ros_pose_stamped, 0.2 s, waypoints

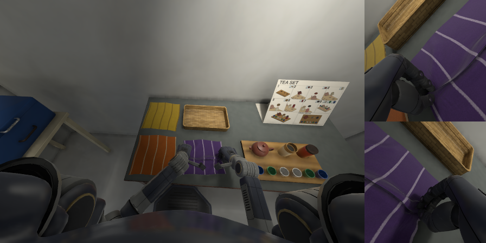R 338 -219 22, 0 0 -100, 99 12 0, 0, tips 17 46 122, 23 57 126, 5 53 123, -10 43 57, -22 41 52. L 343 -11 15, 0 0 -100, -98 20 0, 0, tips 15 -34 124, 23 -47 125, 6 -47 125, -10 -42 57, -22 -41 52. Base. Head 3 56. Camera 101 3 740, 56 3 -83, 5 -100 0
right_pose: {position: {x: 0.3378, y: -0.2188, z: 0.0225}, orientation: {x: -0.663, y: -0.748, z: 0.001, w: 0.001}}
right_gripper: {position: 0.0000}
right_thumb: {thumb_x: 0.0168, thumb_y: 0.0457, thumb_z: 0.1217}
right_index: {index_x: 0.0234, index_y: 0.0571, index_z: 0.1257}
right_middle: {middle_x: 0.0054, middle_y: 0.0534, middle_z: 0.1234}
right_ring: {ring_x: -0.0101, ring_y: 0.0426, ring_z: 0.0567}
right_little: {little_x: -0.0220, little_y: 0.0415, little_z: 0.0516}
left_pose: {position: {x: 0.3428, y: -0.0113, z: 0.0152}, orientation: {x: -0.632, y: 0.775, z: 0.000, w: 0.001}}
left_gripper: {position: 0.0000}
left_thumb: {thumb_x: 0.0151, thumb_y: -0.0336, thumb_z: 0.1242}
left_index: {index_x: 0.0233, index_y: -0.0470, index_z: 0.1246}
left_middle: {middle_x: 0.0061, middle_y: -0.0468, middle_z: 0.1248}
left_ring: {ring_x: -0.0104, ring_y: -0.0419, ring_z: 0.0575}
left_little: {little_x: -0.0218, little_y: -0.0412, little_z: 0.0521}
base: {forward: 0.0000, left: 0.0000, turn_left: 0.000}
head: {pan: 0.050, tilt: 0.976}

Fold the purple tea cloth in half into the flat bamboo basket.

right_pose: {position: {x: 0.3380, y: -0.2188, z: 0.0230}, orientation: {x: -0.659, y: -0.752, z: 0.000, w: -0.003}}
right_gripper: {position: 0.0498}
right_thumb: {thumb_x: 0.0149, thumb_y: 0.0105, thumb_z: 0.1247}
right_index: {index_x: 0.0234, index_y: 0.0820, index_z: 0.1257}
right_middle: {middle_x: 0.0060, middle_y: 0.0819, middle_z: 0.1254}
right_ring: {ring_x: -0.0100, ring_y: 0.0410, ring_z: 0.0632}
right_little: {little_x: -0.0214, little_y: 0.0393, little_z: 0.0562}
left_pose: {position: {x: 0.3432, y: -0.0117, z: 0.0152}, orientation: {x: -0.632, y: 0.775, z: -0.005, w: 0.004}}
left_thumb: {thumb_x: 0.0161, thumb_y: -0.0404, thumb_z: 0.1225}
left_index: {index_x: 0.0220, index_y: -0.0430, index_z: 0.1236}
left_middle: {middle_x: 0.0058, middle_y: -0.0443, middle_z: 0.1236}
left_ring: {ring_x: -0.0098, ring_y: -0.0407, ring_z: 0.0587}
left_little: {little_x: -0.0212, little_y: -0.0404, little_z: 0.0528}
base: {forward: 0.0000, left: -0.0005, turn_left: 0.000}
